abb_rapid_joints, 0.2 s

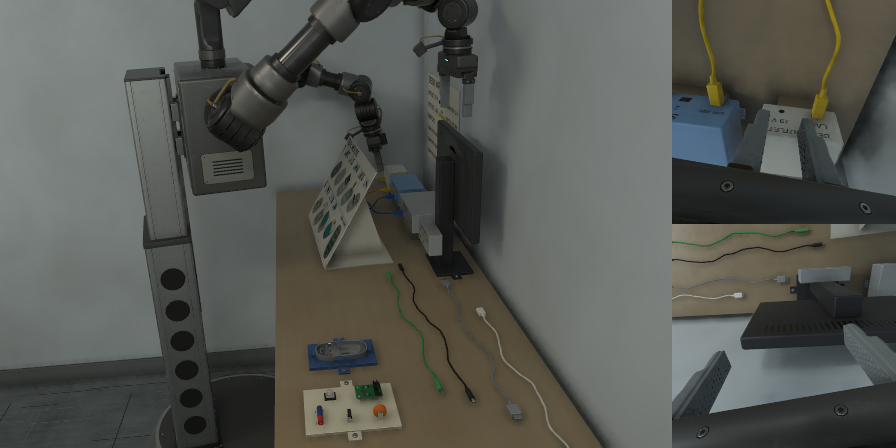R joints 139 19 -135 79 -77 49 136, 567 -282 454, 0 0 -100, 0 100 0, 110. L joints 91 47 -113 68 -57 10 97, 626 455 102, 18 -11 -98, 31 95 -5, 29. Torso joints 729. Base. Camera -66 -1637 755, 22 90 -37, 97 -26 -4
T_ROB_R: MoveAbsJ [138.8,19.4,-134.9,78.8,-77.4,48.9,136.3], vmax, fine, tool0;
T_ROB_R: g_MoveTo 110.0;
T_ROB_L: MoveAbsJ [91.1,46.5,-113.2,67.5,-57.3,10.5,96.7], vmax, fine, tool0;
T_ROB_L: g_MoveTo 28.8;
Set_torso [728.6];
Set_base [0.0,0.0,0.0];

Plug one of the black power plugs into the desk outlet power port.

T_ROB_R: MoveAbsJ [138.8,19.5,-134.9,78.9,-77.3,48.7,136.3], vmax, fine, tool0;
T_ROB_L: MoveAbsJ [94.3,44.8,-113.7,72.4,-60.6,15.1,92.8], vmax, fine, tool0;
T_ROB_L: g_MoveTo 32.7;
